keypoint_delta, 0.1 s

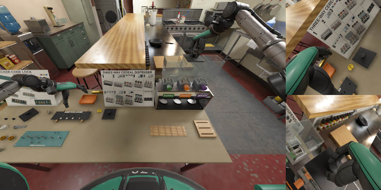R 305 236 566, 2 100 -5, -39 6 92, 19, tips 15 27 124, 23 61 125, 6 61 125, -10 43 56, -22 42 51. L -386 416 378, -1 100 -1, -44 -1 -90, 96, tips 15 17 120, 21 -111 121, 4 -111 123, -12 -112 119, -28 -109 99. Base. Head 0 45. Camera 1458, 0 71 70, 100 0 0

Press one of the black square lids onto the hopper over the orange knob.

R501517501493500513506499482t503528490i498487496m499488495r500500500l500500501 L500500500t500500500i500499500m500500499r500500499l500500500 B500500500 E500500
